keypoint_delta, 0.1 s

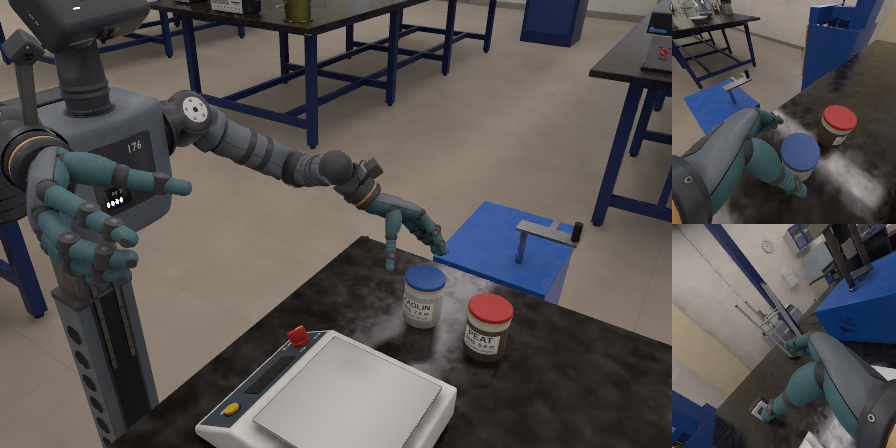R -155 234 408, 97 21 -13, -12 -9 -99, 96, tips 15 -12 123, 21 106 124, 4 106 125, -13 107 122, -28 104 102. L 150 573 836, 26 82 -50, -88 0 -47, 96, tips 15 12 123, 21 -106 124, 4 -106 125, -13 -107 122, -28 -104 102. Camera 1594, 0 52 86, 100 0 0

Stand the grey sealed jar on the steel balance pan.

R499500500501499501501499501 L512532486501500500500499500
